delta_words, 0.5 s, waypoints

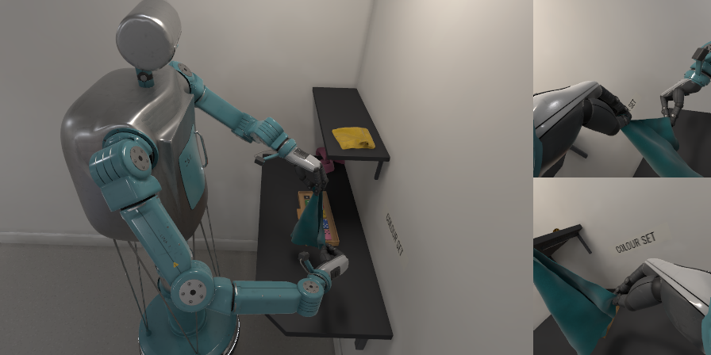R 202 774 650, -10 34 93, 99 0 11, 0, tips 14 42 124, 22 48 125, 4 47 125. L 161 623 742, 35 91 -21, -78 41 48, 0, tips 15 -47 121, 22 -52 125, 6 -52 124. Base. Camera 961, 2 61 79, 100 -3 0

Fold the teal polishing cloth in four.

R left 1 up 4 near 6 tipnear 4 ccw 2 tipright 1 open 1t506540475i495473484m501486492 L left 9 down 2 near 5 tipaway 1 cw 4t505471482i497524486m499511494 B500500500
